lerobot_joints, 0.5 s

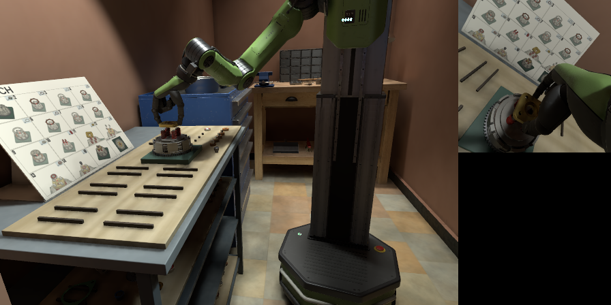R joints 19 39 92 -99 68, 496 -501 949, 0 -4 -100, 23 -97 4, 33, tips 14 12 124, 16 75 126, 6 45 63, -10 43 56. Torso joints 761. Base. Camera 1219 21 1121, -87 -39 -31, -39 92 -5
{"j1.pos": 18.6, "j2.pos": 38.7, "j3.pos": 92.2, "j4.pos": -98.8, "j5.pos": 68.0, "grip.pos": 34, "thumb_x.pos": 14.5, "thumb_y.pos": 11.9, "thumb_z.pos": 124.5, "index_x.pos": 15.8, "index_y.pos": 74.8, "index_z.pos": 125.7, "middle_x.pos": 6.1, "middle_y.pos": 44.8, "middle_z.pos": 63.1, "ring_x.pos": -9.9, "ring_y.pos": 42.8, "ring_z.pos": 55.8, "t1.pos": 761.5, "forward.pos": 0.0, "left.pos": 0.0, "turn_left.pos": 0.0}

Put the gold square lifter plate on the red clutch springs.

{"j1.pos": 18.1, "j2.pos": 38.4, "j3.pos": 91.4, "j4.pos": -98.0, "j5.pos": 68.8, "grip.pos": 19, "thumb_x.pos": 15.2, "thumb_y.pos": 34.0, "thumb_z.pos": 121.4, "index_x.pos": 17.7, "index_y.pos": 54.9, "index_z.pos": 121.3, "middle_x.pos": 6.1, "middle_y.pos": 44.9, "middle_z.pos": 63.1, "ring_x.pos": -9.9, "ring_y.pos": 42.4, "ring_z.pos": 55.8, "t1.pos": 761.5, "forward.pos": 0.2, "left.pos": 0.0, "turn_left.pos": 0.0}
